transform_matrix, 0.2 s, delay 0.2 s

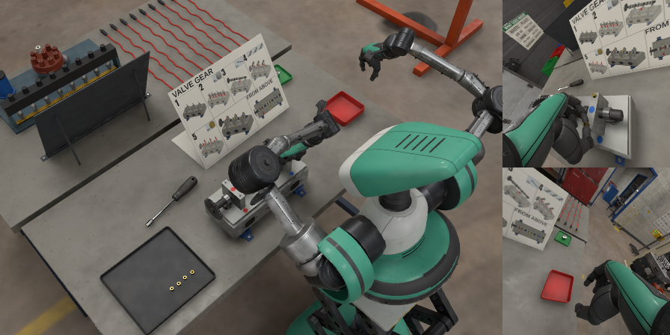R 472 -400 252, -1 0 -100, 97 -26 0, 22, tips 15 21 124, 16 72 125, 6 44 74, -10 40 66, -21 39 60. L 431 -6 155, 0 0 -100, -75 -66 1, 0, tips 17 -35 106, 20 -55 108, 6 -45 63, -10 -42 56, -22 -41 51. Base. Camera -256 697 1404, 47 -38 -80, -65 -76 -2
right matrix: 0.256 0.967 -0.006 0.472 0.967 -0.256 -0.002 -0.400 -0.003 -0.005 -1.000 0.252; gripper: 0.022; thumb: 0.015 0.021 0.124; index: 0.016 0.072 0.125; middle: 0.006 0.044 0.074; ring: -0.010 0.040 0.066; little: -0.021 0.039 0.060
left matrix: 0.660 -0.751 -0.004 0.431 -0.751 -0.660 -0.003 -0.006 0.000 0.005 -1.000 0.155; gripper: 0.000; thumb: 0.017 -0.035 0.106; index: 0.020 -0.055 0.108; middle: 0.006 -0.045 0.063; ring: -0.010 -0.042 0.056; little: -0.022 -0.041 0.051
base: 0.000 0.000 0.000

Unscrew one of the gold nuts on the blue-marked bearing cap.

right matrix: 0.256 0.967 -0.006 0.472 0.967 -0.256 -0.001 -0.400 -0.002 -0.006 -1.000 0.251; index: 0.016 0.073 0.125
left matrix: 0.999 -0.035 0.004 0.429 -0.035 -0.999 0.005 -0.010 0.004 -0.005 -1.000 0.156; thumb: 0.017 -0.034 0.106; index: 0.020 -0.056 0.108; ring: -0.010 -0.043 0.056; little: -0.021 -0.041 0.051
